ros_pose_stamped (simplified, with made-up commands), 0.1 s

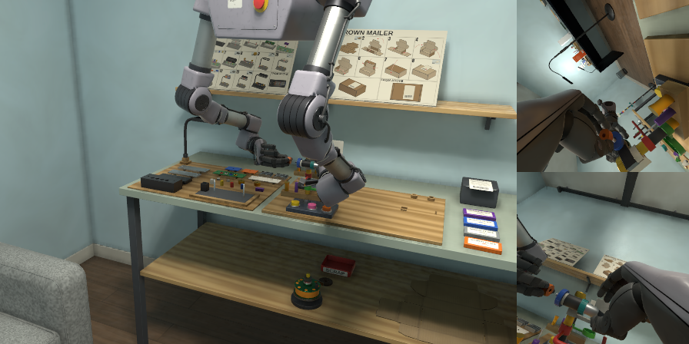R 240 -27 970, 63 65 -43, 45 15 88, 32, tips 15 24 124, 23 70 125, 5 70 125, -11 40 66, -27 38 59. L 220 99 959, 35 -94 -2, 93 34 9, 15, tips 14 -30 125, 22 -60 125, 5 -61 125, -12 -43 56, -28 -41 50. Base. Camera -907 -814 1377, 70 65 -30, 68 -73 2
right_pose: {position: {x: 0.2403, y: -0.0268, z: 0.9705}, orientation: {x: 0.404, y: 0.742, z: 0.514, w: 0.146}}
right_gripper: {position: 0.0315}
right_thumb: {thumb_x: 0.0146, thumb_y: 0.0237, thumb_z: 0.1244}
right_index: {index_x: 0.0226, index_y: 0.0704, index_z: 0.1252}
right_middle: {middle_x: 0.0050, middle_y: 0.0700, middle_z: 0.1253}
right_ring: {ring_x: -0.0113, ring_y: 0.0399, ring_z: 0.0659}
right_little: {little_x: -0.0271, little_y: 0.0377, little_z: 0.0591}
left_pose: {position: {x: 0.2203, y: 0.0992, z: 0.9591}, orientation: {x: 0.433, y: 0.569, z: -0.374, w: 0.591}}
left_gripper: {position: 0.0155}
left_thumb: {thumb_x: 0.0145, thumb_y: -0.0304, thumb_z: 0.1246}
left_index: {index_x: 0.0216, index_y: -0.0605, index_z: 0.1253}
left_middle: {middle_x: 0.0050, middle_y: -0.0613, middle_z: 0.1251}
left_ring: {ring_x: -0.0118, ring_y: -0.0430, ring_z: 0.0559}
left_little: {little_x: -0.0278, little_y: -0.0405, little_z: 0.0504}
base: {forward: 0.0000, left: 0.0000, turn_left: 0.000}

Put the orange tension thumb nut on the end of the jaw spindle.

right_pose: {position: {x: 0.2454, y: -0.0183, z: 0.9653}, orientation: {x: 0.416, y: 0.738, z: 0.507, w: 0.158}}
right_thumb: {thumb_x: 0.0146, thumb_y: 0.0238, thumb_z: 0.1244}
right_index: {index_x: 0.0228, index_y: 0.0704, index_z: 0.1249}
right_middle: {middle_x: 0.0050, middle_y: 0.0699, middle_z: 0.1253}
right_ring: {ring_x: -0.0114, ring_y: 0.0398, ring_z: 0.0659}
right_little: {little_x: -0.0274, little_y: 0.0380, little_z: 0.0595}
left_pose: {position: {x: 0.2204, y: 0.0994, z: 0.9592}, orientation: {x: 0.433, y: 0.569, z: -0.374, w: 0.591}}
left_gripper: {position: 0.0010}
left_thumb: {thumb_x: 0.0158, thumb_y: -0.0435, thumb_z: 0.1208}
left_index: {index_x: 0.0207, index_y: -0.0532, index_z: 0.1230}
left_middle: {middle_x: 0.0050, middle_y: -0.0556, middle_z: 0.1234}
left_ring: {ring_x: -0.0117, ring_y: -0.0430, ring_z: 0.0559}
left_little: {little_x: -0.0276, little_y: -0.0406, little_z: 0.0503}
base: {forward: -0.0002, left: -0.0003, turn_left: 0.000}
